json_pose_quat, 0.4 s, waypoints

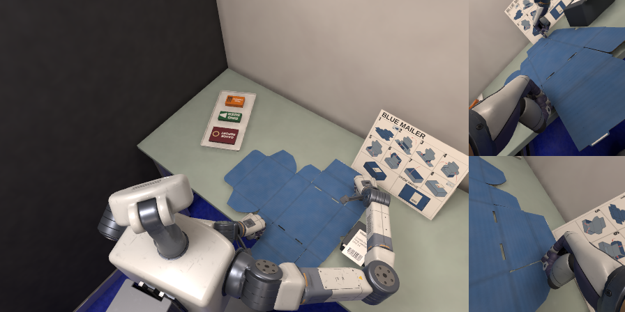R 651 -360 14, 14 6 -99, 89 43 15, 0, tips 21 44 80, 17 51 126, 6 44 74, -10 40 66, -22 39 60. L 338 -73 11, 12 -7 -99, -87 46 -14, 0, tips 21 -44 80, 19 -40 120, 6 -43 75, -10 -40 66, -22 -39 60. Base. Camera -153 -382 1352, 48 34 -81, 43 -89 -12
{"right": {"position": [0.651, -0.360, 0.014], "rotation": [0.044, 0.529, 0.845, 0.062], "gripper": 0.000, "thumb": [0.021, 0.044, 0.080], "index": [0.017, 0.051, 0.126], "middle": [0.006, 0.044, 0.074], "ring": [-0.010, 0.040, 0.066], "little": [-0.022, 0.039, 0.060]}, "left": {"position": [0.338, -0.073, 0.011], "rotation": [0.036, -0.514, 0.855, -0.062], "gripper": 0.000, "thumb": [0.021, -0.044, 0.080], "index": [0.019, -0.040, 0.120], "middle": [0.006, -0.043, 0.075], "ring": [-0.010, -0.040, 0.066], "little": [-0.022, -0.039, 0.060]}, "base": [0.000, 0.000, 0.000]}

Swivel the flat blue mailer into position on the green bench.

{"right": {"position": [0.642, -0.356, 0.007], "rotation": [0.036, 0.522, 0.850, 0.057], "thumb": [0.022, 0.045, 0.081], "index": [0.016, 0.052, 0.126], "middle": [0.006, 0.044, 0.075], "little": [-0.022, 0.038, 0.060]}, "left": {"position": [0.332, -0.067, 0.007], "rotation": [0.037, -0.513, 0.856, -0.056], "index": [0.017, -0.051, 0.125], "ring": [-0.010, -0.040, 0.067], "little": [-0.022, -0.039, 0.061]}, "base": [0.000, 0.000, 0.001]}
